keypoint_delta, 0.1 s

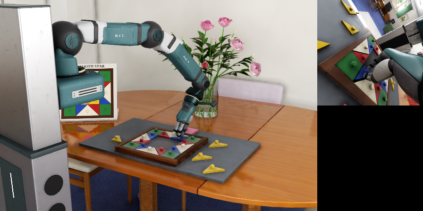R 87 588 1533, -20 97 13, -52 1 -85, 3, tips 15 34 124, 15 61 126, 7 44 70. Base. Camera 1338, 0 29 96, 100 1 0

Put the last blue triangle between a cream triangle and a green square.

R505501502498500497503500504t500501500i500499500m500500500 B500500500
